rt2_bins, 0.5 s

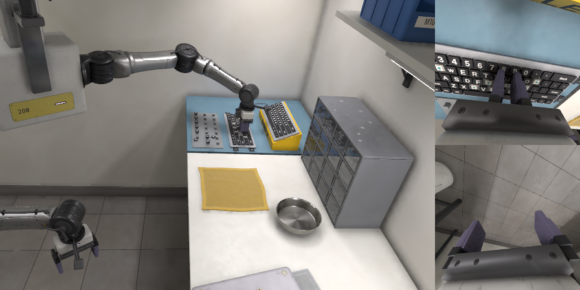R 561 -83 695, 0 0 -100, 0 -100 0, 94. L 330 777 777, 0 0 -100, 84 -54 0, 15. Camera 1301 -225 1591, -63 55 -55, 61 79 9

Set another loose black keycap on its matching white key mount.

0 128 128 128 128 128 128 0 128 128 128 128 128 128 173
